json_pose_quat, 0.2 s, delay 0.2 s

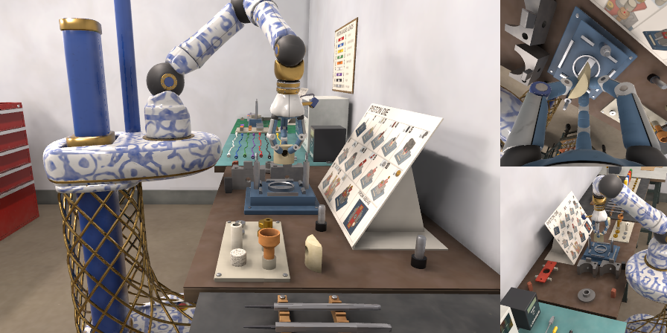R 364 -240 156, 1 13 -99, -20 -97 -13, 19, tips 0 -18 147, 14 9 145, -15 9 146. Base. Camera 58 -1147 337, 22 95 -24, 97 -23 -1
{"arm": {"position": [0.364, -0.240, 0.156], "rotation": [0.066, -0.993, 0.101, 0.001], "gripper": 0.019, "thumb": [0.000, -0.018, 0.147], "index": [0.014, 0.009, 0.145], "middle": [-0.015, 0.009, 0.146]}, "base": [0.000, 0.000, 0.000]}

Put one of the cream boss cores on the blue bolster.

{"arm": {"position": [0.347, -0.265, 0.108], "rotation": [0.064, -0.990, 0.127, 0.003], "gripper": 0.004, "thumb": [0.000, -0.004, 0.140], "index": [0.005, -0.002, 0.139], "middle": [-0.005, -0.003, 0.139]}}
